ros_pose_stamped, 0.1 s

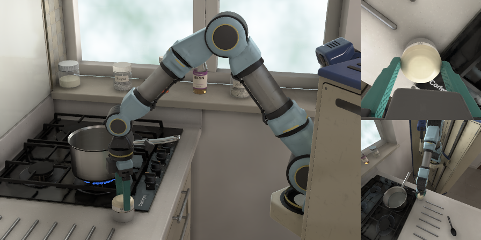R 521 -480 50, 1 0 -100, -22 -98 0, 61. Camera 1113 656 854, -52 -75 -40, -82 57 0
pose: {position: {x: 0.5213, y: -0.4801, z: 0.0498}, orientation: {x: 0.994, y: -0.111, z: 0.004, w: 0.002}}
gripper: {position: 0.0610}

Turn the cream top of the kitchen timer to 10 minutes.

pose: {position: {x: 0.5214, y: -0.4799, z: 0.0386}, orientation: {x: 0.959, y: -0.282, z: 0.000, w: 0.000}}
gripper: {position: 0.0510}
